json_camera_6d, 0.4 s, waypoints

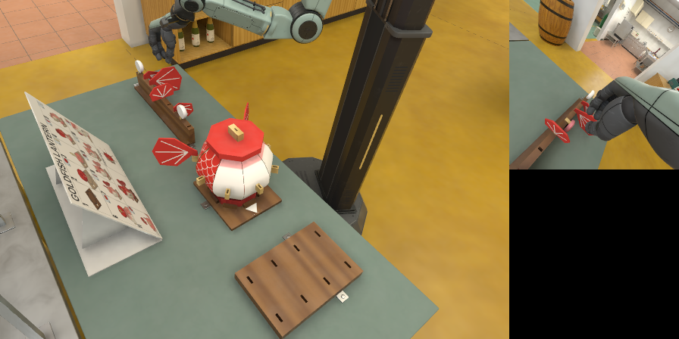R -301 -380 1185, -11 70 71, -75 -52 40, 13, tips 19 40 149, 31 72 150, 8 72 149, -13 48 79. Base. Camera 1584, 6 -68 -73
{"arm": {"position": [-0.301, -0.380, 1.185], "rotation": [-0.652, 0.488, -0.580, -0.751, -0.523, 0.404], "gripper": 0.013, "thumb": [0.019, 0.040, 0.149], "index": [0.031, 0.072, 0.150], "middle": [0.008, 0.072, 0.149], "ring": [-0.013, 0.048, 0.079]}, "base": [0.000, 0.000, 0.000]}

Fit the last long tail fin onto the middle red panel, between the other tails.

{"arm": {"position": [-0.351, -0.370, 1.254], "rotation": [-0.793, 0.357, -0.494, -0.598, -0.613, 0.517], "gripper": 0.013, "thumb": [0.019, 0.039, 0.149], "index": [0.031, 0.072, 0.150], "middle": [0.008, 0.072, 0.149], "ring": [-0.013, 0.048, 0.080]}, "base": [0.000, 0.000, 0.000]}
